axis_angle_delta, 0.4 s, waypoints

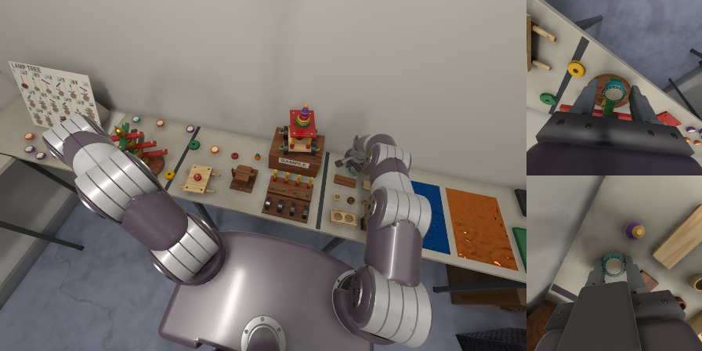R 618 -244 17, 15 -15 -98, -71 -71 0, 39. L 307 627 110, 19 9 -98, -45 89 0, 56. Base. Camera 8 19 863, 49 13 -86, 25 -97 0

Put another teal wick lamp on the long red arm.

right position: -1.2 0.7 6.0; rotation: -0.13 0.99 0.00 0.6; gripper: 2.9
left position: -2.7 -1.7 2.0; rotation: -0.05 0.21 -0.98 9.8
base: 0.0 0.0 0.0
